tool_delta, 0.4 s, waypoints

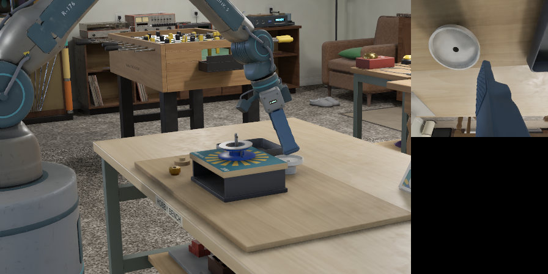R 183 383 1599, 32 94 8, -2 -7 100, 90. Camera 460, -1 22 98, 100 4 0

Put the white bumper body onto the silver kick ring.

R509496528499500500500
